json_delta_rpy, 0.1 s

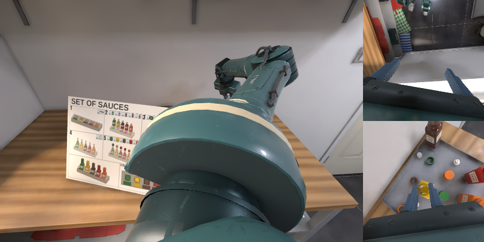R 3 -875 991, -21 -46 -86, -91 42 -1, 25. L 459 189 1254, 0 0 -100, 0 100 0, 110. Base. Head -76 36. Camera 51 -85 1398, 20 -78 -59, -97 -25 0

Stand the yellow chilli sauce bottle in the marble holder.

{"right": {"position": {"x": 0.0, "y": 0.0, "z": 4.9}, "grip": 0.15}}
